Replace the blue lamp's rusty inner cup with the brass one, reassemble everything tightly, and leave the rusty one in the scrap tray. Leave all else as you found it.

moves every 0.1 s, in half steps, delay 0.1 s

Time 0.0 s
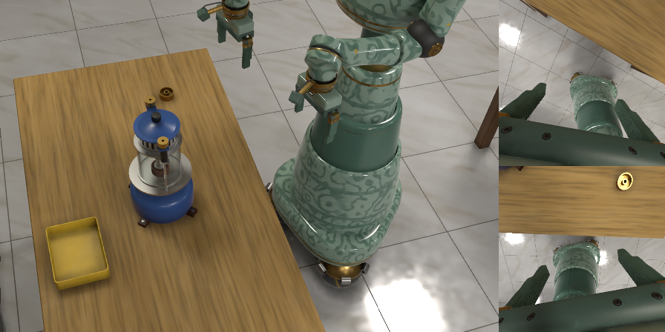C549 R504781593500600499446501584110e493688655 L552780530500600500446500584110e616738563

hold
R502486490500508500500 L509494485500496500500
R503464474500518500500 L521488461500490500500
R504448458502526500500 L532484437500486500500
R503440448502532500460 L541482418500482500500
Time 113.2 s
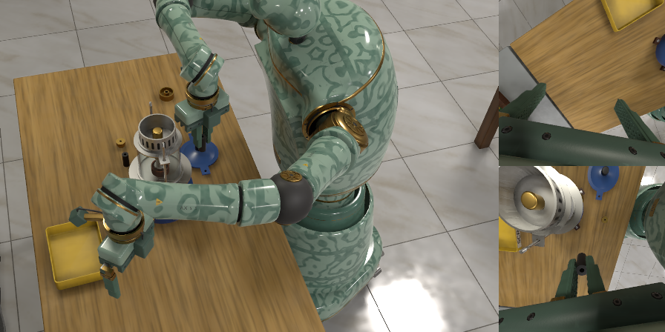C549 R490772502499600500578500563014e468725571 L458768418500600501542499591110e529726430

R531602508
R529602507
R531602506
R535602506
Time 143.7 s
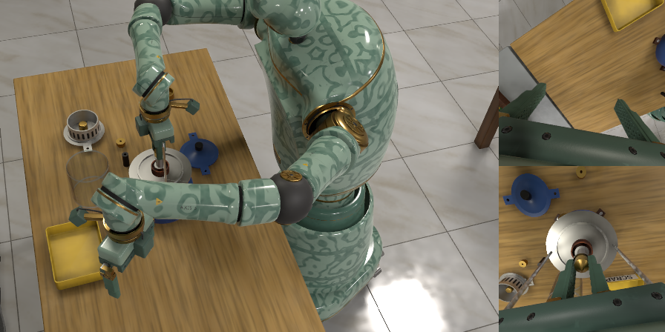C549 R462793514500600500558500419021e455740586 L458768418500600500542500591110e529726430

R502498500500394500500
R502498500500394500500
R502498500500392498500
R502498500500394498500
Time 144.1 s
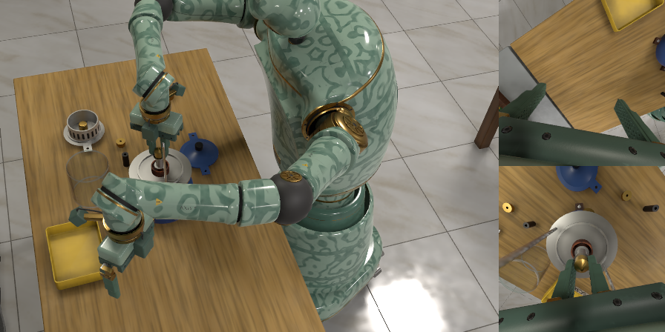C549 R462793514500600500597500478021e455738586 L458768418500600500542500591110e529726430

R502498500500394498500
R502498500500394498500
R502498500500392498500
R502498500500394498500
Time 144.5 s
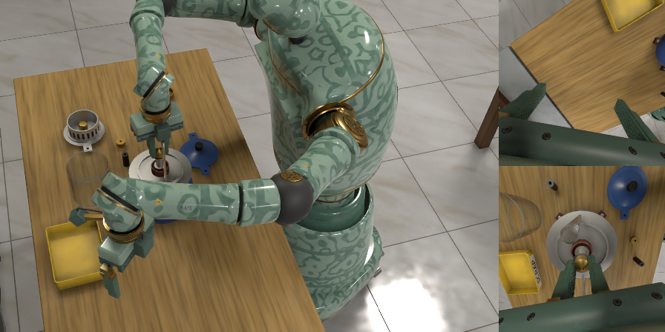C549 R462793514499600500583500556021e456735586 L458768418500600500542500591110e529726430

R502498500500394498500
R502498500500394498500
R502498500500392498500
R500498500502394498500
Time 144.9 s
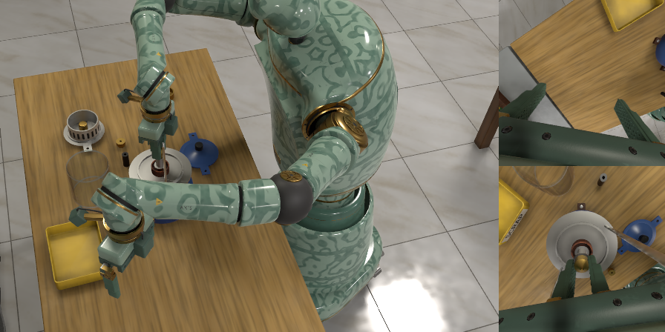C549 R462793514499600500516501599021e457732586 L458768418500600500542500591110e529726430

R500498500502396498500
R500498500502394498500e502498500
R500498500502400500513
R500498500500438500500
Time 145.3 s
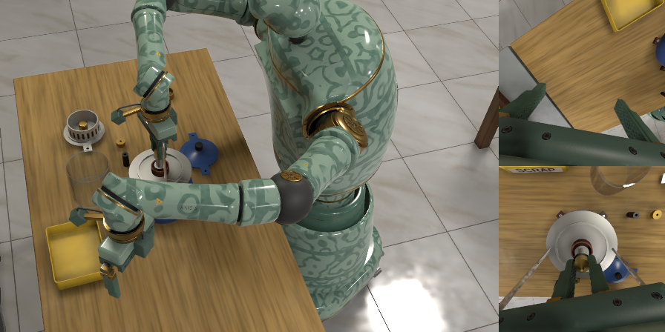C549 R462793514500600500439500579021e457731586 L458768418500600501542499591110e529726430

R502498502
hold
R502498500502500500500
hold
